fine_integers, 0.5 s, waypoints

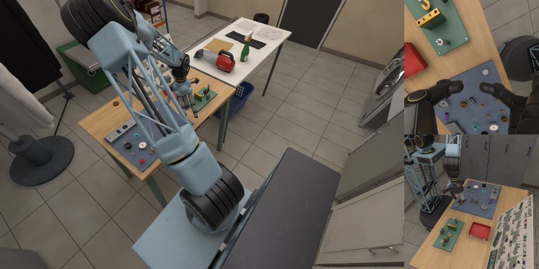R 538 -407 111, 1 -1 -100, -87 50 -1, 31, tips 0 -28 158, 30 124 157, 0 26 160, -30 124 157. Base. Camera -16 145 863, 36 -47 -81, -80 -60 0
53832,-40709,11101,-15688,27191,-168,3072,0,-2824,15805,3034,12427,15683,0,2579,16007,-3034,12431,15721,0,0,0

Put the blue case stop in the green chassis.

53049,-31390,5392,-14531,27827,3,3108,0,-2853,15814,3034,12459,15655,0,2591,15999,-3034,12424,15737,-7,0,0
